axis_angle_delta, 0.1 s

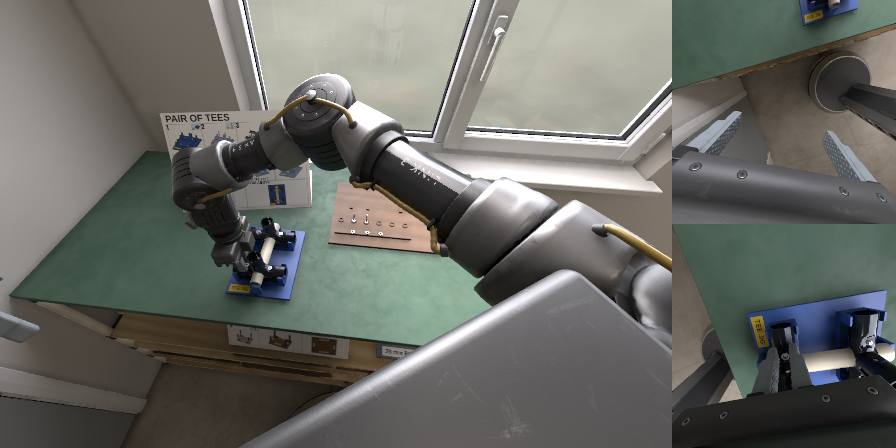R 532 30 77, 0 0 -100, 88 -47 0, 15. L 420 291 334, 0 0 -100, -87 -50 0, 110. Base. Camera 119 -32 655, 57 -27 -77, -43 -90 0

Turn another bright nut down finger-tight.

right position: 0.0 -0.1 0.0
left position: 0.0 -0.1 0.0
base: 0.0 0.0 0.0
